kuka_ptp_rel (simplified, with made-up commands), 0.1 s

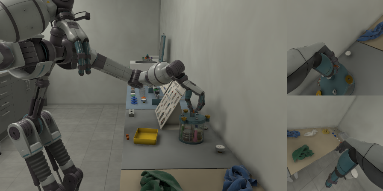R joints 126 81 -72 139 80 -115 90, 460 -386 1298, -1 0 -100, 75 -66 -1, 119, tips 21 -14 152, 30 130 154, 6 130 155. L joints 73 39 -49 99 36 -83 47, 818 204 1008, 1 0 -100, -100 -8 -1, 5, tips 22 -44 153, 33 -68 155, 9 -71 155. Torso joints 505. Base. Camera 953 -1176 1417, -29 93 -24, 95 30 1

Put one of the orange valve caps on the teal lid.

L: PTP_REL {A1 0.09, A2 -0.19, A3 0.07, A4 -1.17, A5 0.06, A6 0.73, A7 -0.69}
L: GRIP(0.0)
